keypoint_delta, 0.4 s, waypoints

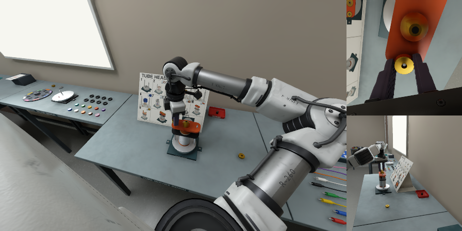R 8 363 364, 0 100 0, 23 0 -97, 26. Base. Camera 546, 0 68 74, 100 0 0

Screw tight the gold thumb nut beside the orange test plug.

R500500500510500475490500525 B500500500
